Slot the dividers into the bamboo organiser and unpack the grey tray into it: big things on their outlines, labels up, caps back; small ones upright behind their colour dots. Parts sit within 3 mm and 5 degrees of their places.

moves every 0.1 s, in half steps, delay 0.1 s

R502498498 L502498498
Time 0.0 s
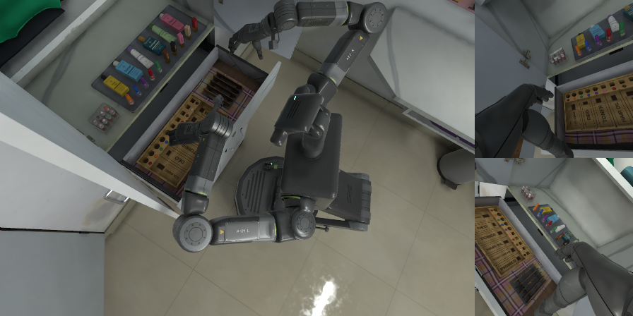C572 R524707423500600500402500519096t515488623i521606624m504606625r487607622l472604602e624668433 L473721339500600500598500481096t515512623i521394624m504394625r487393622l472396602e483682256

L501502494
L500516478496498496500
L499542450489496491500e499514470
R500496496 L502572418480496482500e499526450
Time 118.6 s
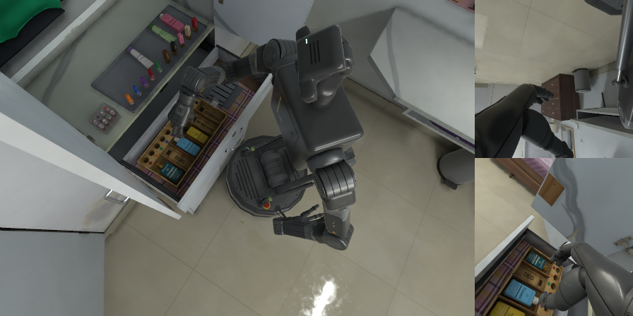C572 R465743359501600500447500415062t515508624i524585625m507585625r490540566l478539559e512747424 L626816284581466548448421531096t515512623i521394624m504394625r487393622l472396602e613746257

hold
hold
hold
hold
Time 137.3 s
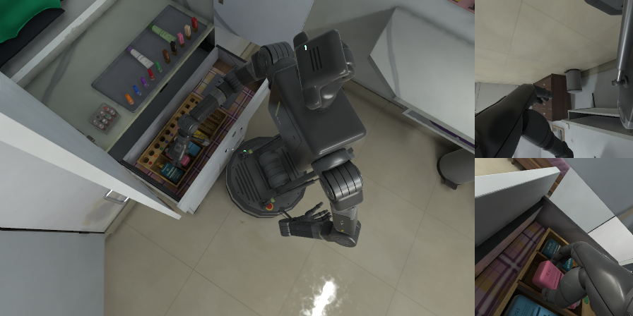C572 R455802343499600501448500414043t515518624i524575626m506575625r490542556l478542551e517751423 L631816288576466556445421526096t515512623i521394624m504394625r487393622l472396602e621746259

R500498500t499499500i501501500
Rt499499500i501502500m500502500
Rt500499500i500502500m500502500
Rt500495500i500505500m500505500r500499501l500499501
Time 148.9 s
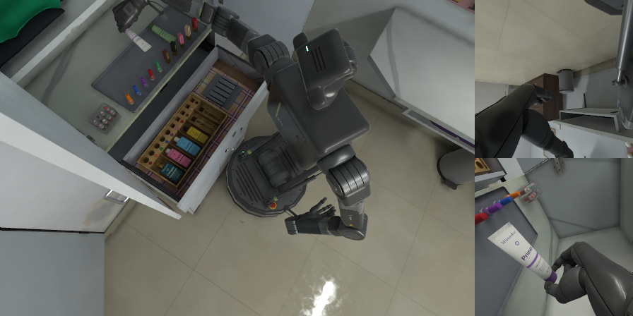C572 R400726463454586522441489420009t515530624i515564625m507545563r490543556l478542551e505709461 L637816294571466562443421521096t515512623i521394624m504394625r487393622l472396602e629746265

R586494442504496498500
R590514441504496498500
R590528441504498498500
R586534440504498498500
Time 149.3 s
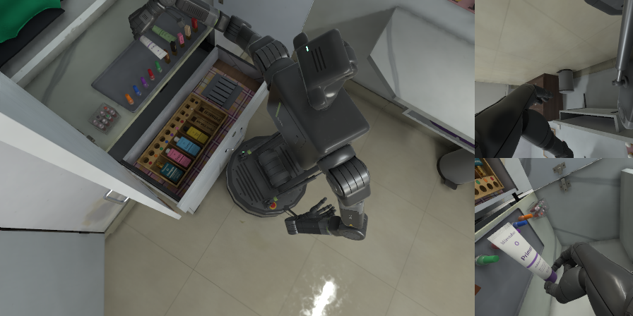C572 R419727452454586524443492418009t515530624i515564625m507545563r490543556l478542551e520722460 L637816294571466562443421521096t515512623i521394624m504394625r487393622l472396602e629746265

R587538438502496498500
R586542440502496498500
R580554444502496498500
R574564447504496498500
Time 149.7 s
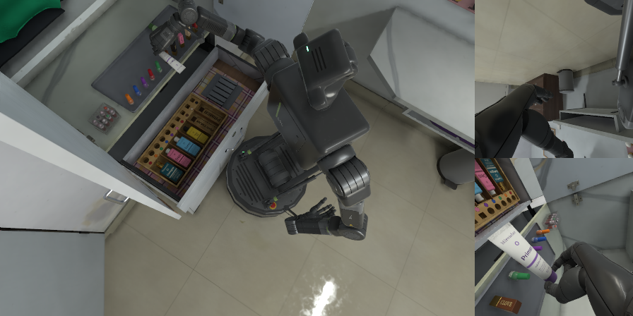C572 R436735442454585525444494417009t515530624i515564625m507545563r490543556l478542551e532731457 L637816294571466562443421521096t515512623i521394624m504394625r487393622l472396602e629746265

R569572451
R567576452502498500500
R567576454502498500500
R567576454502496498500
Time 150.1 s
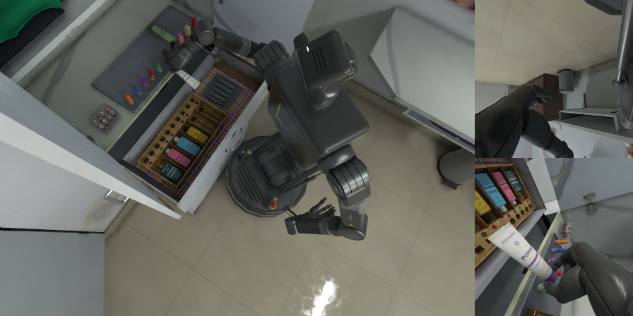C572 R452752431453584527445496416009t515530624i515564625m507545563r490543556l478542551e555741446 L637816294571466562443421521096t515512623i521394624m504394625r487393622l472396602e629746265

R565578454502496498500
R565578454502498498500
R565578456502498498500e590482467
R560580460502498498500e583458498
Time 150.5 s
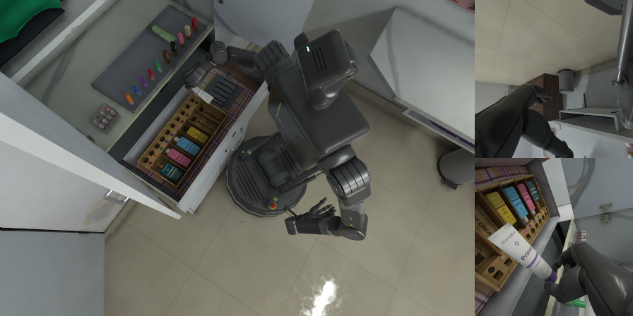C572 R467769422453584528447498415009t515530624i515564625m507545563r490543556l478542551e574742436 L637816294571466562443420521096t515512623i521394624m504394625r487393622l472396602e629746265

R547586469502498500500e560448522
R535592475e533456527
R520578486e512478517
R507554495
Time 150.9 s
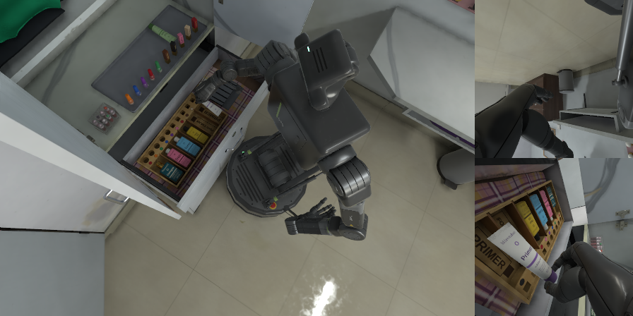C572 R475787417453584528448499415009t515530624i515564625m507545563r490543556l478542551e582734440 L637816294571466562443420521096t515512623i521394624m504394625r487393622l472396602e629746265

R500528498
hold
hold
hold
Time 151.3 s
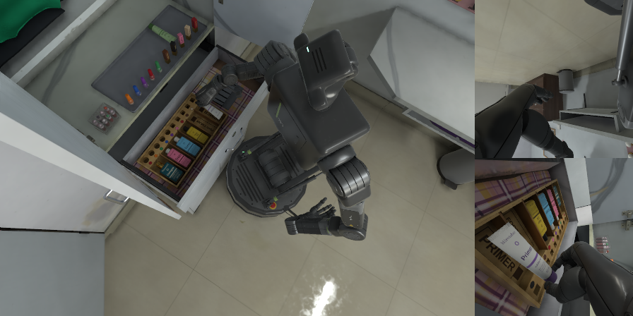C572 R475791417453584528448499415009t515530624i515564625m507545563r490543556l478542551e582735439 L637816294571466562443421521096t515512623i521394624m504394625r487393622l472396602e629746265

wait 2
R498498502
hold
R498500502
hold
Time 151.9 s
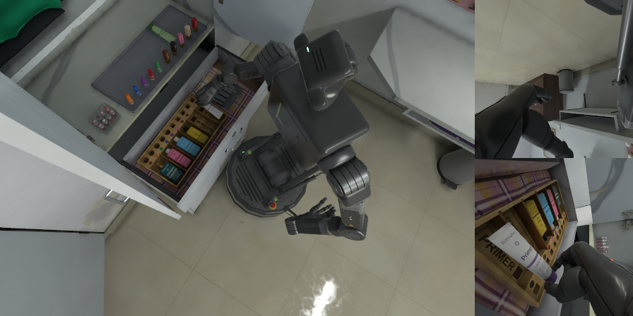C572 R475791418453584528448499415009t515530624i515564625m507545563r490543556l478542551e582734440 L637816294571466562443421521096t515512623i521394624m504394625r487393622l472396602e629746265

hold
R503514494504500502500
R505530492506500505500e509502489
R505540492504502504500e500498500
R500540496
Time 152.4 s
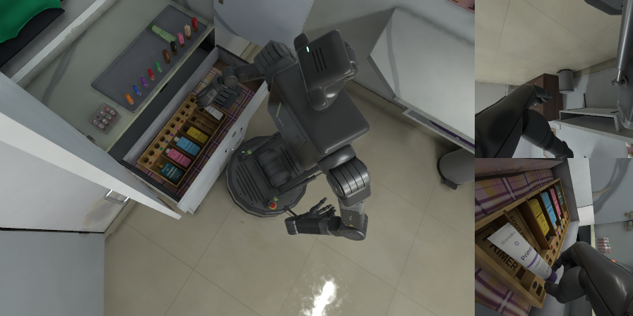C572 R476795417451582530448500415009t515530624i515564625m507545563r490543556l478542551e582735439 L637816294571466562443421521096t515512623i521394624m504394625r487393622l472396602e629746265

R500538500
R498534500
R498528500
R498520500t501524491
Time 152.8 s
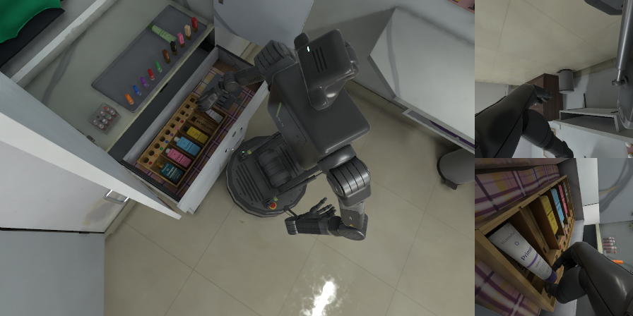C572 R476802417451582530447500415009t515530624i515564625m507545563r490543556l478542551e581736439 L637816294571466562443421521096t515512623i521394624m504394625r487393622l472396602e629746265

R498510500
hold
hold
hold
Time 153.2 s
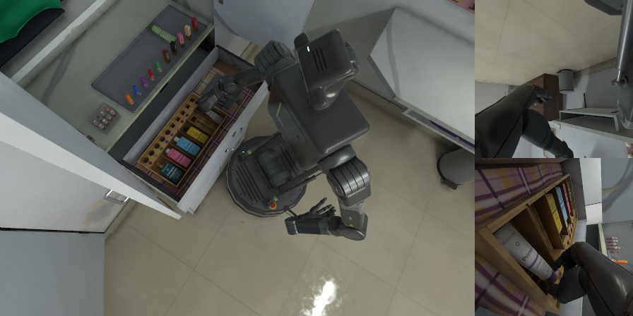C572 R475805417451582530447500415009t514530624i515564625m507545563r490543556l478542551e580736439 L637816294571466562443420521096t515512623i521394624m504394625r487393622l472396602e629746265

R500500500500502500500
R500500500500504500500t502518494i503483494
Rt501506499i501494499
Rt500499500i500501500
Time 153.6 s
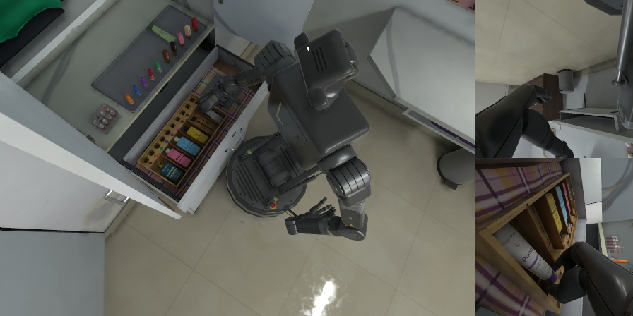C572 R476805417451582531446500416010t514530624i515565625m507545563r490543556l478542551e580737438 L637816294571466562443421521096t515512623i521394624m504394625r487393622l472396602e629746265

Rt500499500i500501500
Rt500499500i500501500
Rt500499500i500501500
R500500498t500497500m500500502r500499501l500499501
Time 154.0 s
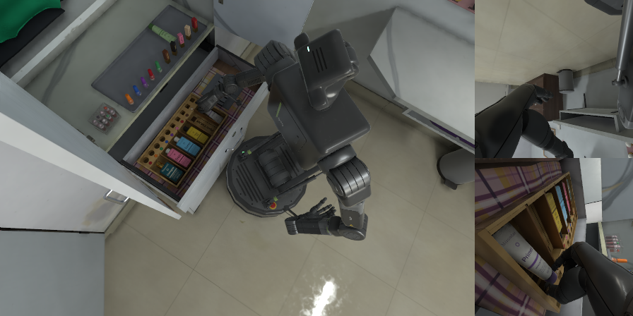C572 R476805417451582531446500416012t514528624i515567625m507545563r490543556l478542551e580737438 L637816294571466562443421521096t515512623i521394624m504394625r487393622l472396602e629746265

Rt501497500m500499505r500499502l500500503
R500494500t501497500i500502500m500500506r500498506l500499504
R498472500t501493500i500507500m500500503r500499504l501497504
R494448503m500500502r500499506l501498505
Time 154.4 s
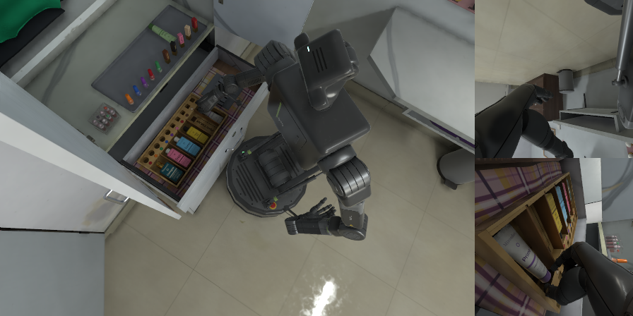C572 R476805417451582531446500416016t514525624i515568625m507544567r490542558l478541554e581737438 L637816294571466562443421521096t515512623i521394624m504394625r487393622l472396602e629746265

R476426516m499500502r500499505e496488520
R459414528498498500500m499499505r500499504l500500502e478484540
R450410535m500499505l500500501
R448408537498498498500m500500502l500500501
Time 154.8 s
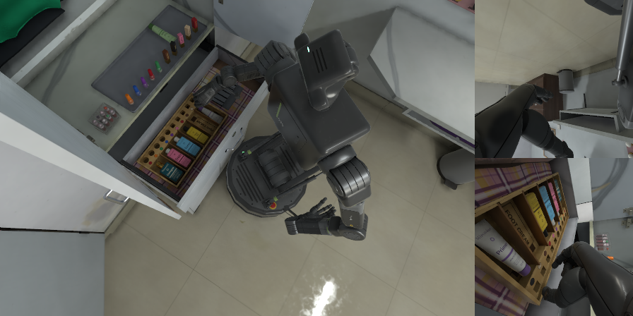C572 R470788421451582530446499416025t515519624i515575625m506543572r490540565l479539559e577733445 L637817294571466562443420521096t515512623i521394624m504394625r487393622l472396602e629746265

R450408535496500498500m500500501
R448406535
R448406537498498500500m500500501e451468549
R448408535498498500500
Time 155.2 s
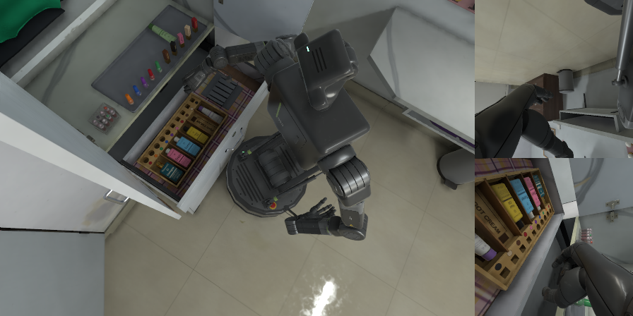C572 R459768428452583528447498416025t515519624i515575625m506543574r490540566l478539559e566727457 L637816294571466562443421521096t515512623i521394624m504394625r487393622l472396602e629746265

R444410539498498500500
R439418544498500500500
R431432549496498500500
R422446554496498500500
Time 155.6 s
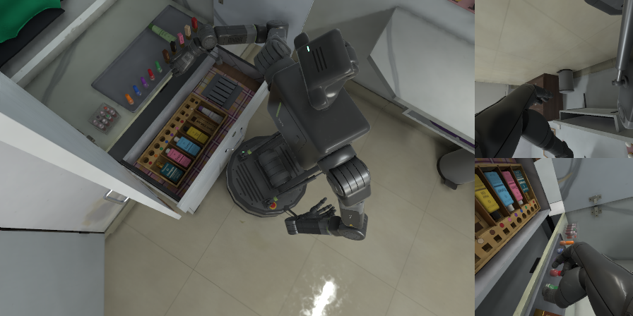C572 R447750437452584526448496415025t515519624i515575625m506543574r490540566l478539559e552719465 L637816294571466562443421521096t515512623i521394624m504394625r487393622l472396602e629746265

R418464558496498500500
R418478558496498500500
R435488548
R454492534
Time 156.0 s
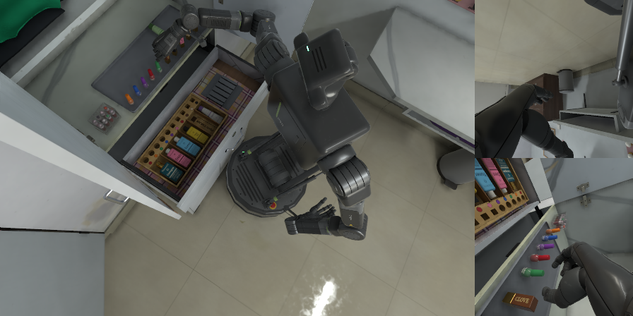C572 R430744449452585522449493414025t515519624i515575625m506543574r490540566l478539559e537714468 L637816294571466562443421521096t515512623i521394624m504394625r487393622l472396602e629746265

R476496516500500500500
R492496503
hold
hold
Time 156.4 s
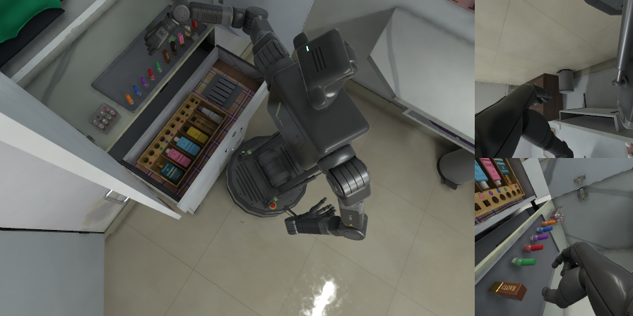C572 R426743452452585521450493414025t515519624i515575625m506543574r490540566l478539559e534713469 L637816294571466562443421521096t515512623i521394624m504394625r487393622l472396602e629746265

hold
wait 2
R500500496
hold
hold
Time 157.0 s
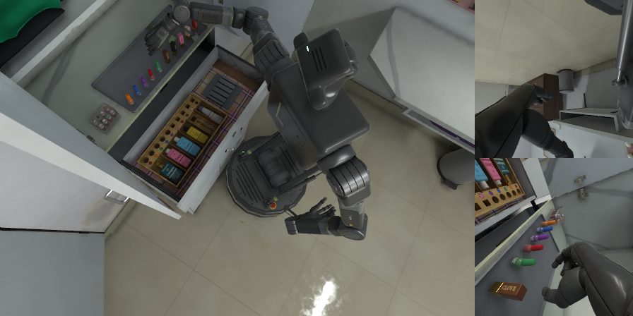C572 R426743452452585521450493414025t515519624i515575625m506543574r490540566l478539559e534713468 L637816294571466562443421521096t515512623i521394624m504394625r487393622l472396602e629746265

hold
Re501514494
Re494538481
Re489556469
Re484560462
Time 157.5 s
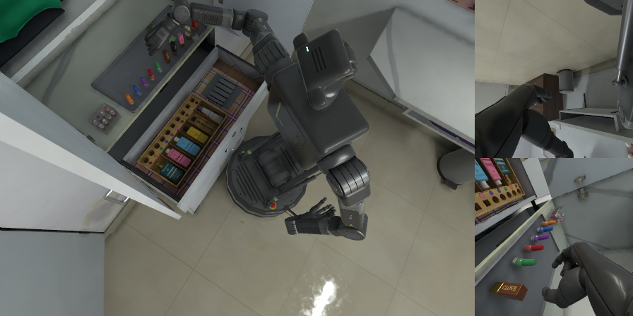C572 R426743452452585521450493414025t515519624i515575625m506543574r490540566l478539559e534717467 L637816294571466562443421521096t515512623i521394624m504394625r487393622l472396602e629746265

Re480560458
Re476556455
R498496498e473552453
Re469548449
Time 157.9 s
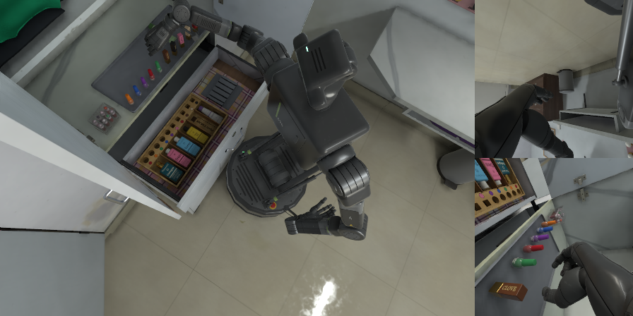C572 R426743452452585521450493414025t515519624i515575625m506543574r490540566l478539559e528732455 L637816294571466562443421521096t515512623i521394624m504394625r487393622l472396602e629746265

Re467546446
Re463542446
Re461536446
Re459530444
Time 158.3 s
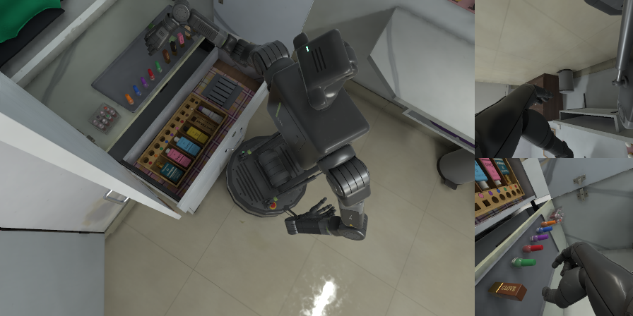C572 R426743452452585521450493414025t515519624i515575625m506543574r490540566l478539559e520741444 L637816294571466562443421521096t515512623i521394624m504394625r487393622l472396602e629746265

Re468520457
hold
hold
hold
